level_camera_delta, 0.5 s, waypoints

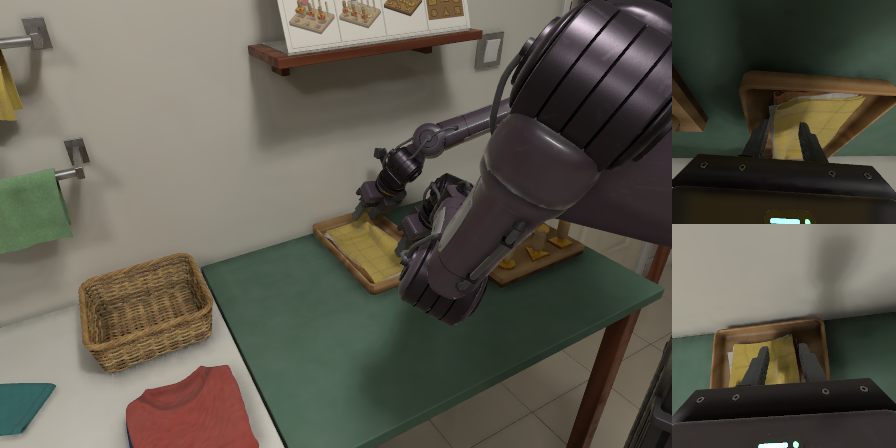R 51 603 1069, -42 82 39, 85 21 48, 40. L 143 603 903, -32 86 40, -87 -9 -49, 40. Base. Camera 648, -2 51 86, 100 4 0

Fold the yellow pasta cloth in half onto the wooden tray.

R502479494501500498500 L501479494501500499499 B500500500
